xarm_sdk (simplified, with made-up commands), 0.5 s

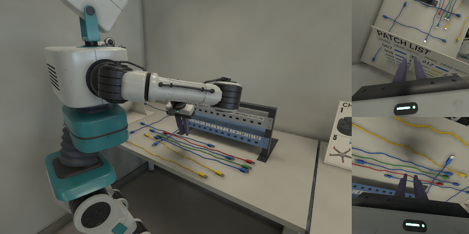R 439 -77 97, 32 13 -94, -37 93 0, 23. L 414 525 269, 24 -24 -94, -70 -71 0, 23. Base. Camera -152 -754 530, 58 73 -36, 78 -62 0
right.set_servo_cartesian([438.9, -77.3, 97.3, 180.0, 20.4, -158.5])
right.set_gripper_position(151)
left.set_servo_cartesian([413.8, 524.8, 268.7, 179.9, -19.7, -44.6])
left.set_gripper_position(156)
base.move(0.0, 0.0, 0.0)

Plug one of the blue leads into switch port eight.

right.set_servo_cartesian([374.9, -2.5, 81.5, 180.1, -15.4, -166.7])
left.set_servo_cartesian([413.9, 524.9, 268.8, 179.8, -19.8, -44.6])
base.move(-0.2, 0.0, 0.0)
